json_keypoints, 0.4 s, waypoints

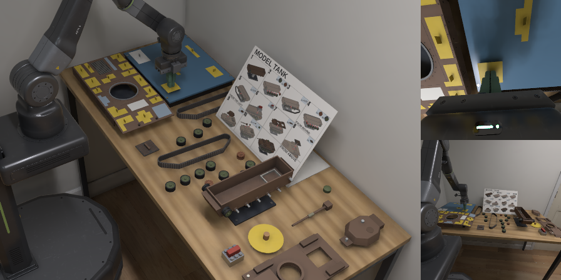R 555 -22 868, 0 0 -100, 100 -2 0, 1. Base. Camera -302 -1422 2102, 44 58 -68, 82 -56 5
{"arm": {"points": [555.6, -22.2, 988.4, 544.7, -22.1, 868.5, 565.7, -22.4, 868.4]}, "base": [0.0, 0.0, 0.000]}

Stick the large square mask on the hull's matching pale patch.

{"arm": {"points": [524.7, -62.9, 1027.6, 514.4, -55.0, 907.9, 534.4, -55.3, 907.8]}, "base": [0.2, 0.0, 0.000]}
